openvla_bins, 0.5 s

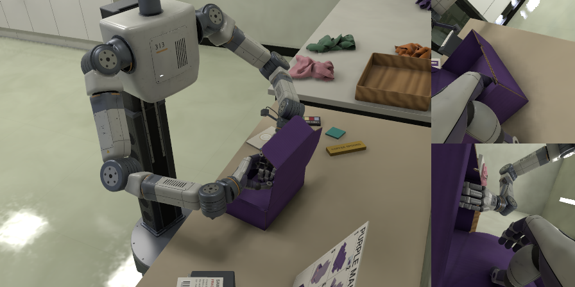R 163 94 1264, 96 8 27, -12 -77 63, 40, tips 15 19 123, 21 74 125, 4 74 125, -13 75 121, -27 77 109. L 195 95 1500, 10 86 50, 68 -42 60, 96, tips 15 9 124, 21 -105 125, 4 -104 125, -13 -107 121, -28 -103 103. Base. Camera 964, -7 -82 -57

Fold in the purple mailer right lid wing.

74 105 160 128 128 128 109 129 130 128 128 128 128 128 128 128 128 128 128 128 128 128 128 128 128 128 128 128 221 129 129 128 128 128 128 128 125 129 128 128 128 128 128 128 128 128 128
